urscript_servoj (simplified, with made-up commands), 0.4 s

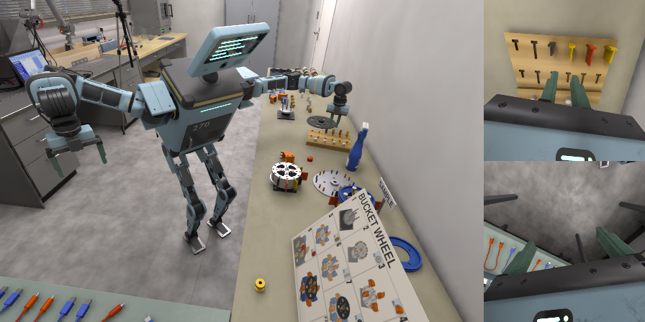R joints 75 125 -37 110 117 -93 -3, 273 -577 240, 0 0 -100, 0 100 0, 110. L joints 111 87 -75 83 89 -95 -72, 425 634 96, 1 0 -100, 92 38 0, 24. Torso joints 355. Base. Camera 1066 -606 708, -62 54 -57, 64 77 3
right: servoj([1.3064, 2.1764, -0.6458, 1.9132, 2.0403, -1.6208, -0.0464])
right: rq_move(0)
left: servoj([1.9334, 1.5165, -1.3028, 1.4464, 1.5529, -1.6579, -1.2483])
left: rq_move(200)
set_torso([0.355])
set_base([0.000, 0.000, 0.0000])

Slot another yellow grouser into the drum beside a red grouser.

left: servoj([1.8784, 1.5123, -1.3203, 1.3495, 1.5522, -1.5847, -1.1699])
set_base([0.000, 0.000, 0.0002])
